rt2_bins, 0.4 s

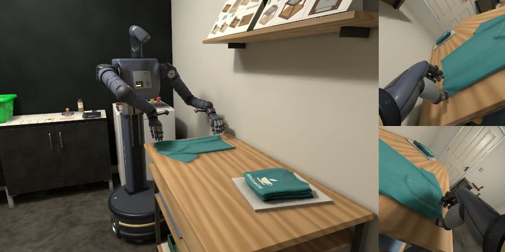R 385 -25 845, 34 -9 -94, 91 -24 35, 36, tips 15 21 124, 21 72 126, 4 72 125, -12 73 121, -28 74 109. L 480 343 844, 34 -9 -93, -91 23 -36, 36, tips 15 -21 124, 21 -72 125, 4 -72 125, -12 -73 122, -28 -74 109. Base. Camera 1651 -671 1300, -80 55 -26, 57 82 -1

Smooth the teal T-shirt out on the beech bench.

0 129 128 153 131 142 128 161 128 128 128 128 128 128 128 128 128 128 128 128 128 128 128 129 128 153 132 142 128 160 128 128 128 128 128 128 128 128 128 128 128 128 128 128 128 128 128 128
